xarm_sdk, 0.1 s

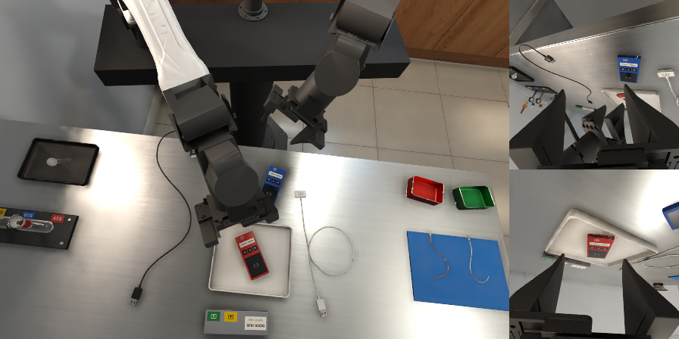R 596 -76 56, 62 20 -76, -31 95 -1, 74. L 412 21 102, 33 -55 -76, 52 78 -34, 75. Camera 685 -70 588, -36 6 -93, 7 100 4
right.set_servo_cartesian([595.8, -76.5, 56.2, -179.2, 40.7, -161.2])
right.set_gripper_position(836)
left.set_servo_cartesian([411.7, 20.6, 101.7, -156.0, 33.4, 160.0])
left.set_gripper_position(850)

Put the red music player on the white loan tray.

right.set_servo_cartesian([576.9, -83.6, 87.1, -179.3, 42.0, -161.2])
left.set_servo_cartesian([411.7, 20.6, 101.6, -156.0, 33.5, 160.1])
